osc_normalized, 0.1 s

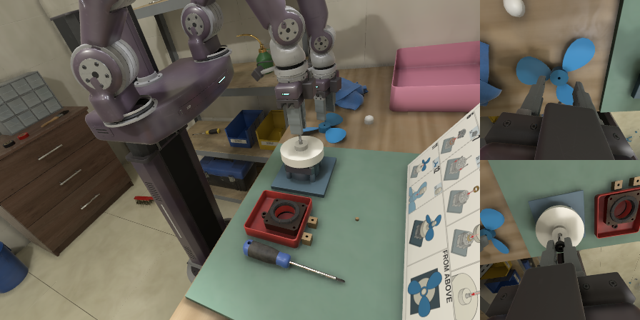R 396 -21 170, 0 1 -100, -1 -100 -1, 17. L 406 226 73, -1 0 -100, -27 -96 0, 50. Base. Camera 584 -545 497, -49 66 -57, 87 43 -24

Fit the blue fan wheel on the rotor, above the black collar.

[0.000, 0.002, -0.025, 0.000, 0.000, 0.000, 1.00, 0.000, 0.002, -0.053, 0.000, 0.001, 0.007, -0.07, 0.000, 0.000, 0.000]
